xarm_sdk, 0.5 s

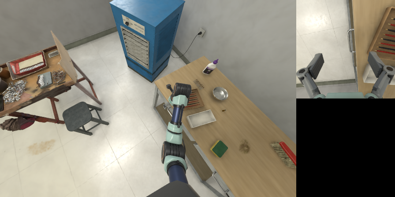R 373 -265 235, 0 0 -100, 0 -100 0, 96. Base. Camera 251 -24 909, 33 -15 -93, -43 -90 0
arm.set_servo_cartesian([373.3, -265.2, 235.1, -180.0, 0.0, 0.0])
arm.set_gripper_position(850)
base.move(0.0, 0.0, 0.0)

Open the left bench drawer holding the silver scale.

arm.set_servo_cartesian([373.2, -265.1, 201.9, -180.0, 0.0, 0.0])
